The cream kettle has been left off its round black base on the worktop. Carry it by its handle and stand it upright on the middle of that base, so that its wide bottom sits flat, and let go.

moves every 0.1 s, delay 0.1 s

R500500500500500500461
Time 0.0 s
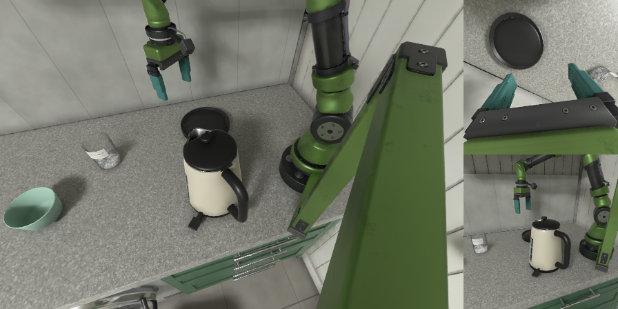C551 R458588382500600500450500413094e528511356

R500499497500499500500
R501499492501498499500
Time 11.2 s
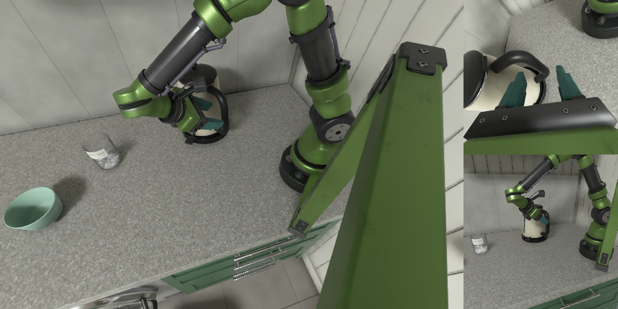C551 R486593360556562555549528418054e518515342

R496490486
R498495492
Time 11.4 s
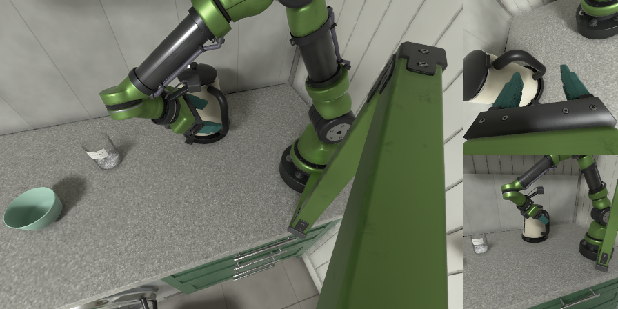C551 R485590356556562555549528418075e518515341

hold
hold
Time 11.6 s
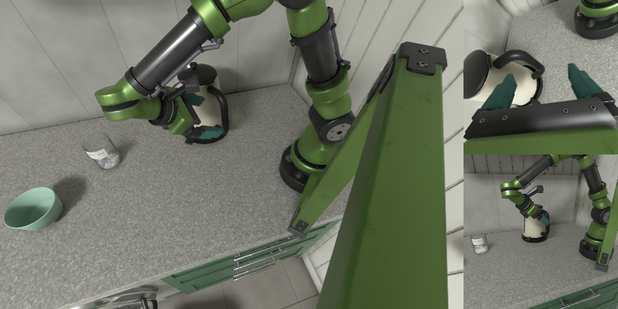C551 R484590354556562555550528418093e518515340

hold
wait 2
R501501500
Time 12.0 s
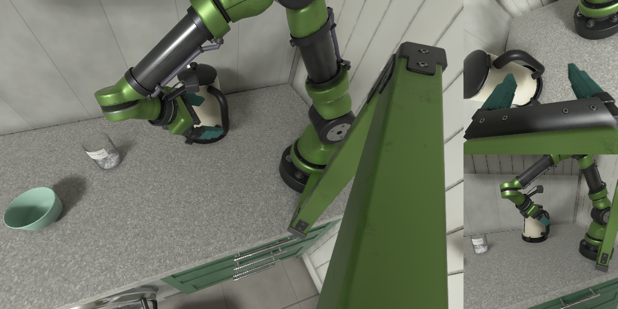C551 R484590354556562555549528418093e518516340

hold
hold
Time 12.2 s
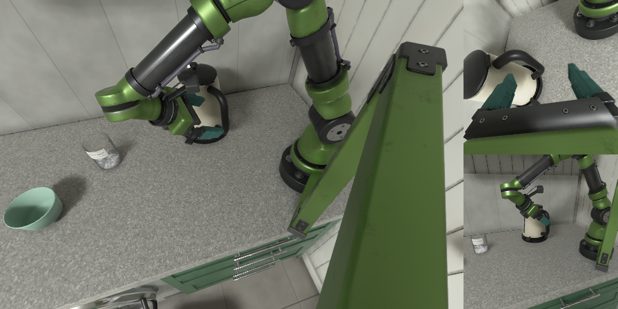C551 R485590354556562555549528418093e518516340

hold
hold
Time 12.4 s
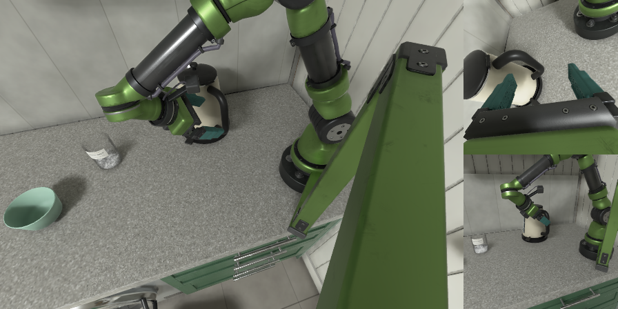C551 R485590354556562555549528418093e518515340

hold
hold
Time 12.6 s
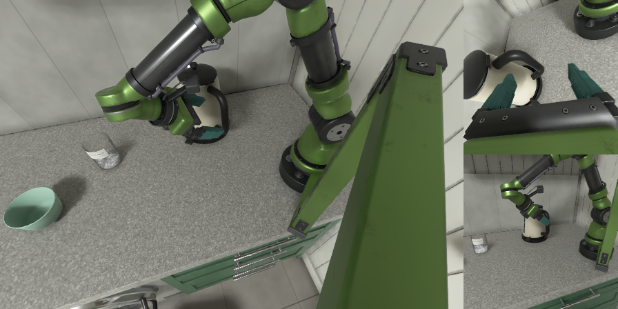C551 R485590354556562555549528418093e518515340

hold
hold
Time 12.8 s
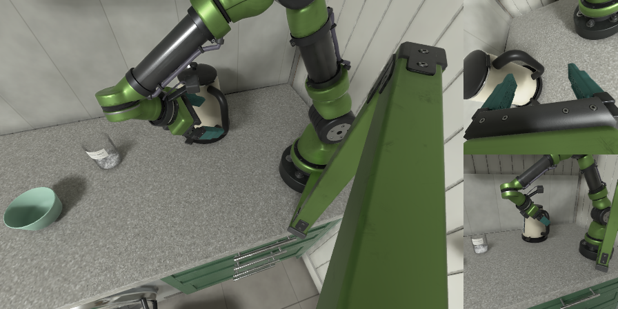C551 R485590354556562555549528418093e518515340

hold
hold
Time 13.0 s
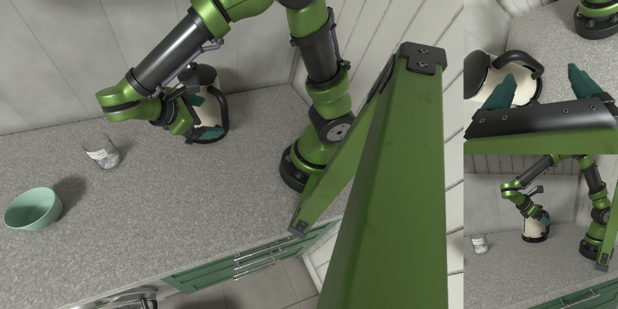C551 R485590354556562555549528418093e518515340

done
